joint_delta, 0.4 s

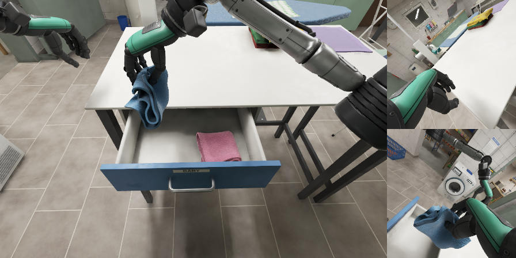R joints 85 16 -64 82 97 -71 -31, 496 106 1027, -1 13 -99, -2 99 13, 5, tips 22 41 122, 27 63 126, 5 60 126, -13 54 122, -28 55 110. L joints 85 64 -67 84 93 -54 -9, 630 321 1014, 14 -12 -98, -89 42 -18, 23, tips 15 -28 124, 21 -66 125, 4 -66 125, -13 -66 122, -28 -68 109. Torso joints 236. Base. Head 0 42. Camera 141 0 1283, 65 0 -76, 0 -100 0

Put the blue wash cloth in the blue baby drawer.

R493485470538485538536495t499531483i493476490m500489495r500500500l500500500 L500500500500500500500501t500500500m500500500r500500500l500500500 B500500500
